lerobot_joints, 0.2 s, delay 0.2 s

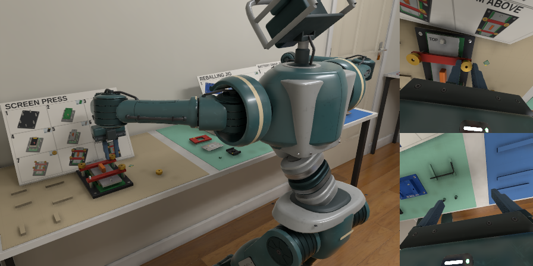R joints 95 77 -91 102 -87 94 -155, 417 -418 139, -1 1 -100, 0 -100 -1, 110. L joints 93 55 -104 73 -85 80 -167, 530 400 63, 0 0 -100, -8 -100 0, 24. Torso joints 345. Base. Camera -516 714 564, 77 -52 -37, -57 -82 -2
{"right_j1.pos": 95.3, "right_j2.pos": 77.0, "right_j3.pos": -91.1, "right_j4.pos": 101.7, "right_j5.pos": -87.5, "right_j6.pos": 94.0, "right_j7.pos": -155.2, "right_grip.pos": 100, "left_j1.pos": 92.7, "left_j2.pos": 55.1, "left_j3.pos": -103.5, "left_j4.pos": 73.4, "left_j5.pos": -85.0, "left_j6.pos": 79.8, "left_j7.pos": -167.1, "left_grip.pos": 22, "t1.pos": 344.5, "forward.pos": 0.0, "left.pos": 0.0, "turn_left.pos": 0.0}

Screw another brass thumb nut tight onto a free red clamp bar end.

{"right_j1.pos": 95.2, "right_j2.pos": 77.1, "right_j3.pos": -91.1, "right_j4.pos": 101.8, "right_j5.pos": -87.5, "right_j6.pos": 94.0, "right_j7.pos": -155.2, "right_grip.pos": 100, "left_j1.pos": 92.8, "left_j2.pos": 55.1, "left_j3.pos": -103.5, "left_j4.pos": 73.4, "left_j5.pos": -85.0, "left_j6.pos": 79.9, "left_j7.pos": -167.4, "left_grip.pos": 36, "t1.pos": 344.6, "forward.pos": 0.1, "left.pos": -0.2, "turn_left.pos": 0.0}
